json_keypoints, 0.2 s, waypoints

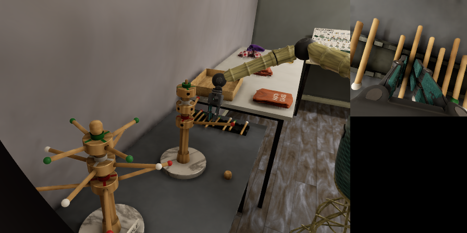R 807 -371 35, -2 31 -95, 100 6 0, 20. Camera 330 903 756, 44 -76 -47, -86 -51 2
{"arm": {"points": [809.6, -407.9, 149.2, 786.9, -372.0, 35.2, 827.3, -369.6, 35.1]}}

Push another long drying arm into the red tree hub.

{"arm": {"points": [809.7, -407.4, 147.7, 787.2, -371.5, 33.6, 827.6, -369.2, 33.5]}}
